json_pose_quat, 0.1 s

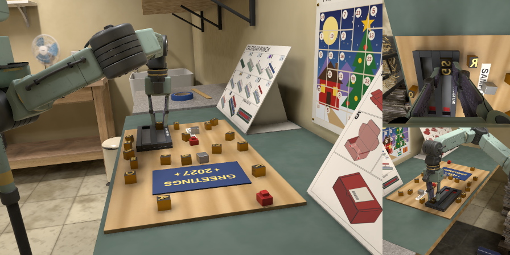R 604 194 910, -6 0 -100, 100 -1 -6, 25. Camera 584 -831 1177, 12 95 -28, 99 -14 -7
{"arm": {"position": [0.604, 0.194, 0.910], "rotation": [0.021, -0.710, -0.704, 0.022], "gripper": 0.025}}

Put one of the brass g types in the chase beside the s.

{"arm": {"position": [0.602, 0.194, 0.908], "rotation": [0.005, -0.710, -0.704, 0.001], "gripper": 0.021}}
